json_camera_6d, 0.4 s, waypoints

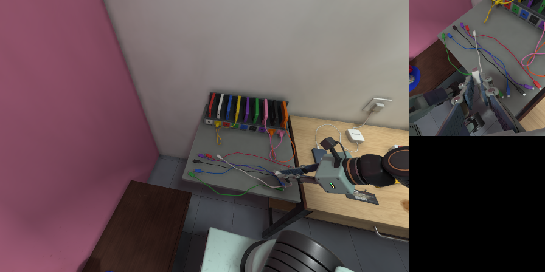R 276 132 555, -45 25 86, 64 -58 50, 15. Base. Camera 697, 0 -65 -76
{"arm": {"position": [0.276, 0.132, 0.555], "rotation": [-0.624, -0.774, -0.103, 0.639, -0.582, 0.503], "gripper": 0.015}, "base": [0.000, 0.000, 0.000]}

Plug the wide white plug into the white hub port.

{"arm": {"position": [0.277, 0.132, 0.555], "rotation": [-0.624, -0.774, -0.103, 0.639, -0.582, 0.503], "gripper": 0.007}, "base": [0.000, 0.000, 0.000]}
